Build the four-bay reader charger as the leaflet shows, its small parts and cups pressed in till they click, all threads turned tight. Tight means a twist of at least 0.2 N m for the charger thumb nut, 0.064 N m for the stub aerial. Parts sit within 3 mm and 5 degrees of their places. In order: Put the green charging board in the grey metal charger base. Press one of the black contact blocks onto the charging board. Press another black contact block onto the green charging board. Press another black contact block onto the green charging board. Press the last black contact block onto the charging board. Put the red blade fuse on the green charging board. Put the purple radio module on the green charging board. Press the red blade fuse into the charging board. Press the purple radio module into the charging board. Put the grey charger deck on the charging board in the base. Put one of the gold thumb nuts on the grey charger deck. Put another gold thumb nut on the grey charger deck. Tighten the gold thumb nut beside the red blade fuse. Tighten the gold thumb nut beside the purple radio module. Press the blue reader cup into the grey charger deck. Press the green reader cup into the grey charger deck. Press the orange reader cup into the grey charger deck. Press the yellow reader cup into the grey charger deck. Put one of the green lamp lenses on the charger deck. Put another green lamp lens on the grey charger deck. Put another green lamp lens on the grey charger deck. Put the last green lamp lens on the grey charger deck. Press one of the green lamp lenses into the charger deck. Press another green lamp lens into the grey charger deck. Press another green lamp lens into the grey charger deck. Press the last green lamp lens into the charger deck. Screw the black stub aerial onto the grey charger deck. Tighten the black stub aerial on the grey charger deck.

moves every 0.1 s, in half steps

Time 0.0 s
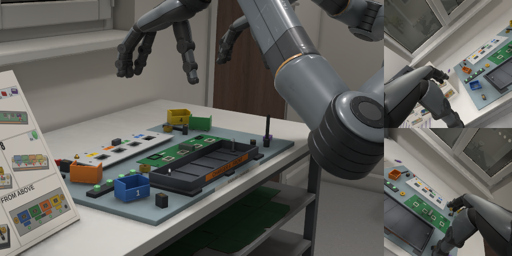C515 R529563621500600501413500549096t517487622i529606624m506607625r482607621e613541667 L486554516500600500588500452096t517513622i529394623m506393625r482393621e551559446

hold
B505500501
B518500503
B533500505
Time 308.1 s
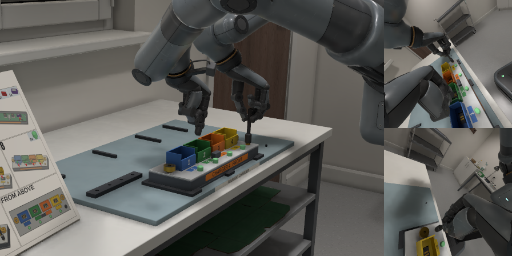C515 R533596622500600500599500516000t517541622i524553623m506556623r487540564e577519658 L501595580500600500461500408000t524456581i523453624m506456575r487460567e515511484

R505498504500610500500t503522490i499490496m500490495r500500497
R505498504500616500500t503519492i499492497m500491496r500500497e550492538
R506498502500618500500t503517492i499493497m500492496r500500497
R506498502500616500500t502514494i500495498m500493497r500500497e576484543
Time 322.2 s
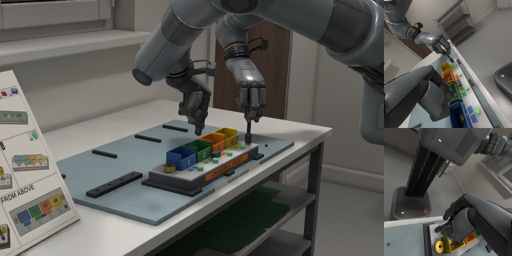C515 R535595622500600499543500410016t517531624i525563625m506563625r487540567e600515672 L501595580499600500461500408000t524456581i523453624m506456575r487460567e515511484

R496500499500382500500e410520460
R494502498503382499500
R494502498502382501500e429502450
R496500499502382501500e444488449
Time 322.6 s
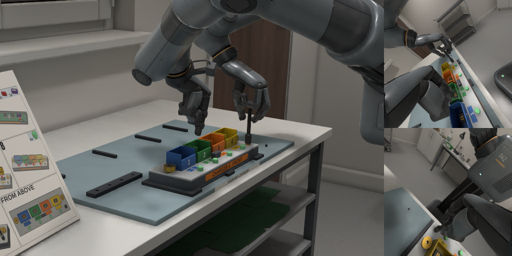C515 R534595622500600498597499476016t517531624i525563625m506563625r487540567e583519663 L501595580499600500461500408000t524456581i523453624m506456575r487460567e515511484

R496498499504388501500
R496500499504402501500e476492474
R498502499502426501500t500506499i499494499m500496500
R498502499502462501500m500495500
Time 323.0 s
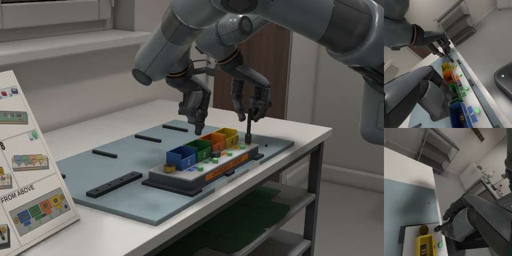C515 R533595621501600499592500539010t517534624i525559625m506561625r487540567e577517657 L501595580499600500461500408000t524456581i523453624m506456575r487460567e515511484

Rt500505500m500495500
R500502500t501503499m500499499
R502502501500514500500t502514495i499493498m500494497r500500498
R502502501500544500500t503526489i499487495m500488494r500500497e503500503
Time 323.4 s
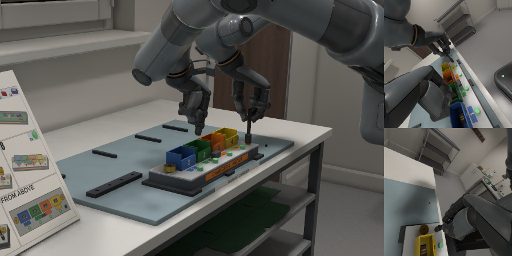C515 R533596621500600500595500533000t517540622i524555624m506556623r487541566e577518657 L501595580499600500461500408000t524456581i523453624m506456575r487460567e515511484

R501500503500576500500t503525489i499487495m500488495r500500497
R503498503500600500500t503525488i499488495m500490495r500500497e525502524
R506498502500612500500t503519491i499491496m500492496r500500497
R508498501500616500500t502516493i499493497m500494497r500500497e553494541
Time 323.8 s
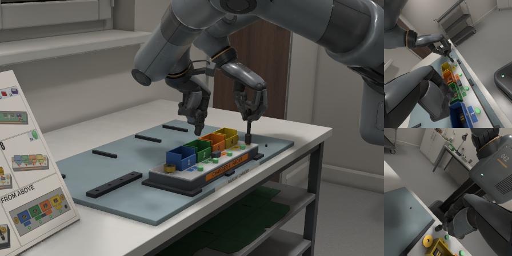C515 R533596622500600500591500458000t517541622i524553623m506555623r487541562e582518662 L501595580500600500461500408000t524456581i523453624m506456575r487460567e515512484

R508498501500616500500t502513495i500494498r500500497e566484542
R507498498501616498500t502511496i500496498m500496498e578482542
R507498498501616498500t501509497i500497499m500497499r500501497e587478537
R507498498500618500500t501507497i500498499m500498499
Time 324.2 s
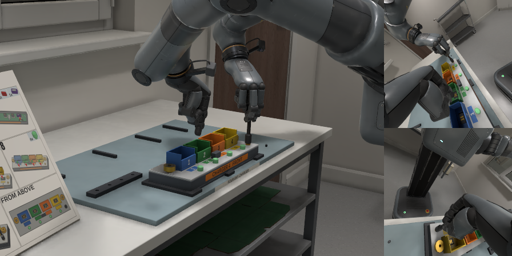C515 R534596622501600501524500403000t517540622i524553624m506556623r487541558e598514670 L501595580500600500461500408000t524456581i523453624m506456575r487460567e515511484

R508498496500614500500e595466521
R506500496500610500500t502508497i500497499m500496499r500501499
R504500495502604501500t502512496i500495498m500494497e570446490
R504500495501586503500t503515495i499493498m500492497
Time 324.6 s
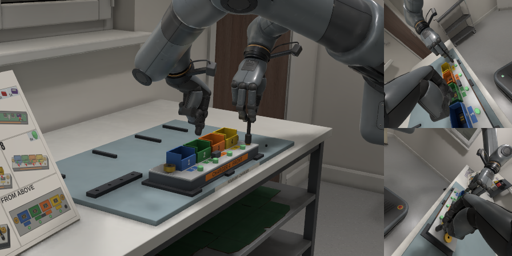C515 R535596622501600501447501415000t517541622i524553623m506557624r486542557e615505672 L501595580500600500461500408000t524456581i523453624m506456575r487460567e515511484

R502500494499570502500e514418452
R503498497500548500500t501507498i500497499m500496499
R503498499t500500499i500501500m500501500
R501498498502486501500t500499500i500502500m500501500
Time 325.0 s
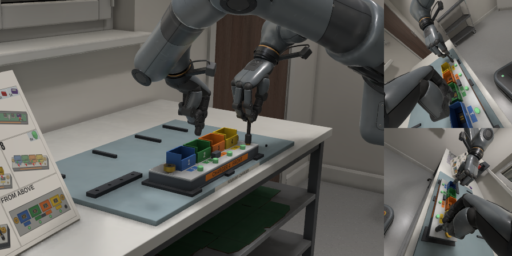C515 R535596621501600500426501432000t516539623i524553624m506557624r486542557e616492663 L501595580500600500461500408000t524456581i523453624m506456575r487460567e515511484

R502498501500454500500t500499500i500503500m500502500e512576554
R502498505500432500500t501499500i500503500m500503500
R499496502500410500500t500497500i500504500m500504500e463568531
R498498499498394499500i500503499m500503499
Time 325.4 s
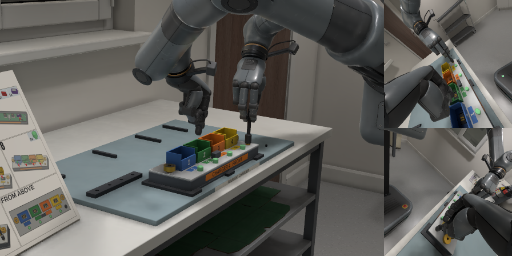C515 R535595622501600501474501403006t516537623i524558624m506561624r486542557e614508673 L501595580499600500461500408000t524456581i523453624m506456575r487460567e515511484

R496498499497386501500m500503499e414542495
R496500500497384501500t500497500i500503500m500501500r500499504
R496500500500382500500t500496500i500503501m500500501r500498506e405524469
R496500500502382501500t501496501i500503501r500498506
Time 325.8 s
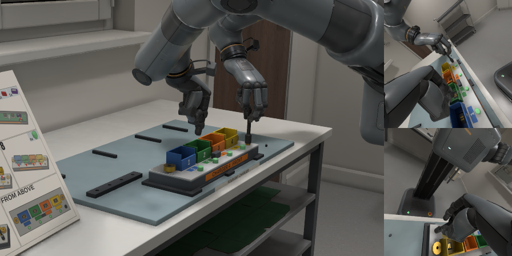C515 R535595622500600499558499418013t516533623i525561624m506563624r487541561e595516670 L501595580499600500461500408000t524456581i523453624m506456575r487460567e515511484

R494500500502382501500i500502501r500499505e419512455
R496502500502382501500r500500504
R496500500504382501500e442492450
R496500499504386501500m500501500e457484456
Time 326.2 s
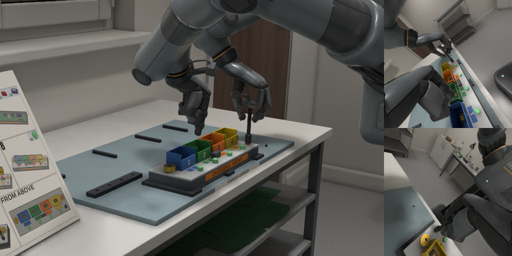C515 R534595622501600499600499493015t517531624i525563625m506562624r487540566e580518661 L501595580499600500461500408000t524456581i523453624m506456575r487460567e515511484

R496500499504398501500
R496500499501420503500t500504500i500497500m500497500e486492482
R498502499501456503500t500505500i500495500m500496500
R500502500t500505500m500495500
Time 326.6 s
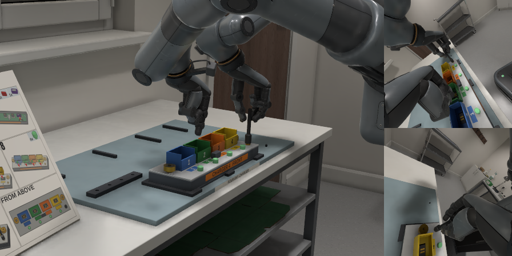C515 R533595621500600499592500540009t517535624i525559625m506560624r487540566e577516656 L501595580499600500461500408000t524456581i523453624m506456575r487460567e515511484

R499502502502498501500t500501500i500499500m500499500
R499502502502508501500t501513496i500494498m500494498r500500499
R502500501500538500500t500501500i500498500m500498500r500500501
R501500503500570500500t501509497i500496499m500496499r500500499e511500511
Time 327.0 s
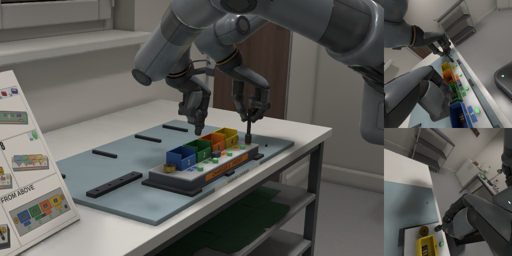C515 R533596621500600500598500521002t517538623i524556624m506557624r487540566e577517657 L501595580500600500461500408000t524456581i523453624m506456575r487460567e515511484

R503500503500594500500t502518493i499492497m500493497r500500497
R503500503500610500500t503520491i499492496m500492495e535500532
R506498502501616498500t502515494i500494498m500494497r500500497
R508498501500616500500t502513495r500500497e563490543
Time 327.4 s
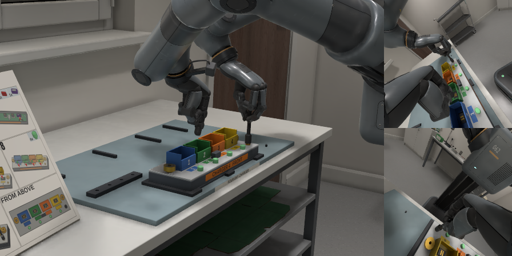C515 R534596622500600501582500443000t517541622i524554623m506555623r487540562e584517663 L501595580500600500461500408000t524456581i523453624m506456575r487460567e515511484

R509498499500616500500e577484544
R507498498500616500500t502512496r500500497e586478539
R508498496498618499500t502510496i500496498m500496498
R508498496500616500500t501508497i500498499m500497499r500501497e596466523
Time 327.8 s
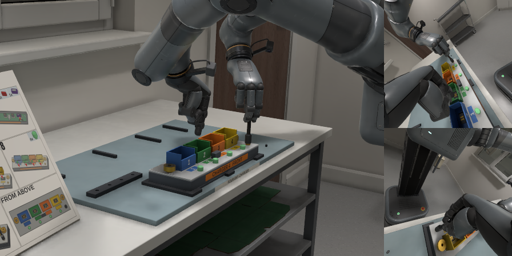C515 R535596622501600500507500400000t517540622i524554623m506556624r487541559e601513671 L501595580500600500461500408000t524456581i523453624m506456575r487460567e515512484

R506498496500614500500t501507498m500498499
R506498496500610500500m500497499e576444490
R504498495499592502500t502508497r500501499
R503500493501574503500m500496498e514412445
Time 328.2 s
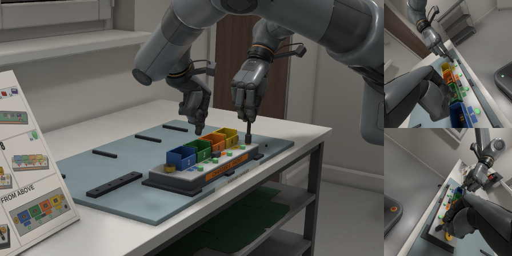C515 R535596621501600500437500423000t516540623i524555624m506556624r487542557e617501670 L501595580500600500461500408000t524456581i523453624m506456575r487460567e515512484

R503500497502550501500t502506498r500501499
R503498499500522500500i500498500m500497499
Rt502509497i500497499m500495498
hold
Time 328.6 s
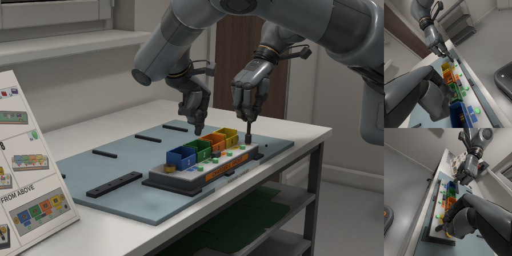C515 R535596621501600499425500434000t517540622i524555624m506556624r486543556e616491662 L501595580500600500461500408000t524456581i523453624m506456575r487460567e515511484

Rt502506498i500498499m500497498
Rt501503499i500499500m500498499
Rr500500501
R503498499t501500500i500501500m500501500r500499503
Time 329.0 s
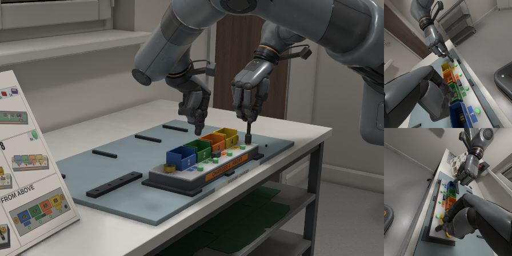C515 R535596621501600499425500434000t517540623i524555624m506557624r486543557e616491662 L501595580500600500461500408000t524456581i523453624m506456575r487460567e515511484

R503498499502492501500t500494500i501505500m500504500r500499505
R501498498500468500500t500491501i501507501m500506501r500498509e511556545
R500496500500442500500t500492501i501507501
R500496506500418500500i500504500m500503500e481582546
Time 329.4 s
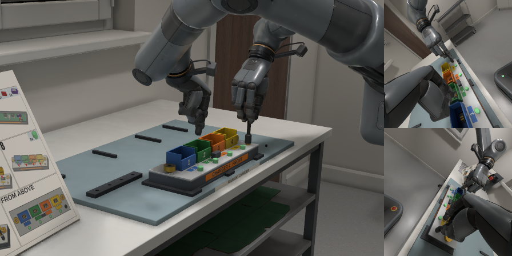C515 R535595621500600501449501414015t517532624i525563625m506563625r487540566e617501670 L501595580499600500461500408000t524456581i523453624m506456575r487460567e515511484

R498498506498400499500i500501500m500501500e445562522
R496498500496388499500
R494500498498384499500e408540489
R496500500498382499500e404528472
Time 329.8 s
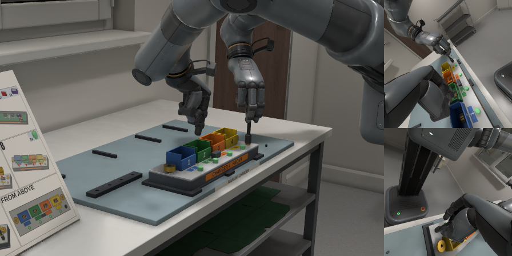C515 R535595622500600500530500405016t517531624i525563625m506564625r487540566e602513672 L501595580499600500461500408000t524456581i523453624m506456575r487460567e515511484

R496500500498382499500
R496500500500382500500e416518458
R496502499502382501500
R495500496502382501500e437498451
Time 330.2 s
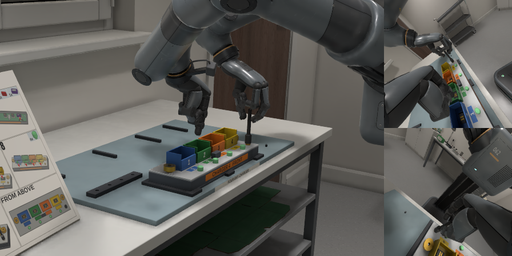C515 R534595622500600499593500463016t517531624i525563625m506564625r487540566e585517664 L501595580499600500461500408000t524456581i523453624m506456575r487460567e515511484

R495500496502384501500e450488451
R496500499502392501500
R498500499502408501500t500502500i500498500m500498500e481494478
R500500500502442501500t500505500i499494500m500494500
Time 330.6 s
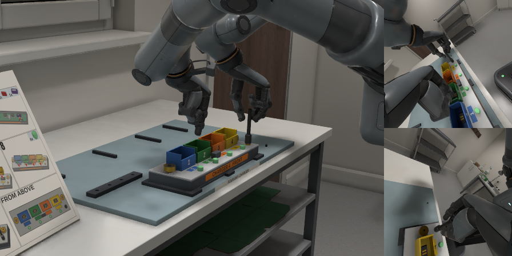C515 R533595621500600499593500536014t517532624i525562625m506562625r487540566e577516656 L501595580499600500461500408000t524456581i523453624m506456575r487460567e515511484

R501502498502476501500t500505500
Rt500502499i500498499m500499499
R500504500500502500500t501514496i499493498m500494497r500500499
R499502502500526500500t500501500i500499500m500499500r500500501
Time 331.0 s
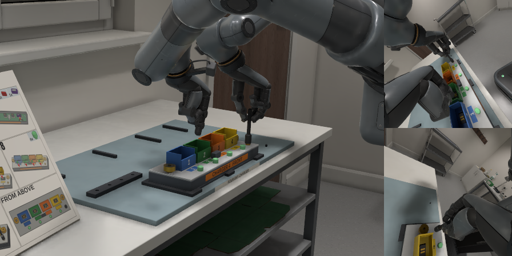C515 R533596621500600500593500538001t517539622i524556624m506556623r487540566e577516656 L501595580499600500461500408000t524456581i523453624m506456575r487460567e515511484

R501500503500558500500t501511496i499494498m500494498r500500499e505504508
R503500503500586500500t503521491i499488495m500490495r500500497
R503500503500606500500t503520491i499489495m500491495e528500528
R506498502500614500500t503520492i499490496m500492496r500500497
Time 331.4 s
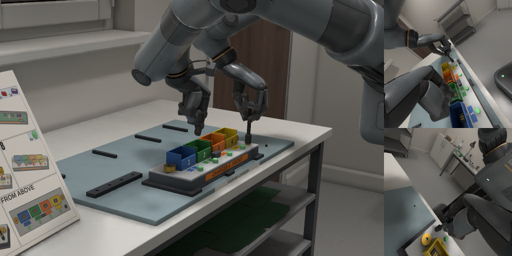C515 R533596622500600500596500471000t517541622i524554623m506554623r487540563e580516660 L501595580500600500461500408000t524456581i523453624m506456575r487460567e515511484

R508498501500616500500m500492496r500500497e557490541
R508498501498618499500e570484541
R507498498498618499500t503516493i499493497m500493497r500500497
R508498496500616500500t502513495i500494498m500495498e594494546
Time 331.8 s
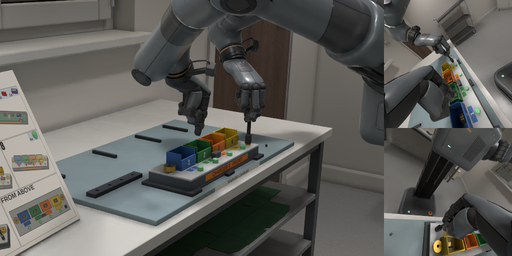C515 R534596622500600501537501407000t516540622i524553623m506554623r487540560e595514669 L501595580500600500461500408000t524456581i523453624m506456575r487460567e515512484

R508498496500616500500t502510497i500496499m500496499r500501497
R508498496500614500500t502508497i500497499m500497499e594472518
R506500496500610500500t502506498i500497499m500497499r500501498
R506500496500596500500t501503499i500498499m500498499r500501499e563448487
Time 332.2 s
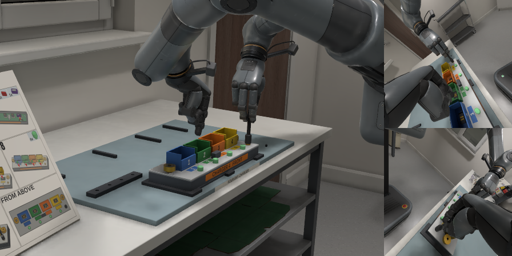C515 R535596622501600501456501410000t517540622i524554624m506555624r487542557e614509673 L501595580500600500461500408000t524456581i523453624m506456575r487460567e515511484

R504500495499576502500t501502500i500499500m500499500
R504500495499562502500t501501500
R503498497500538500500t500501500i500499500m500499500
Rt500501500i500501500m500500499
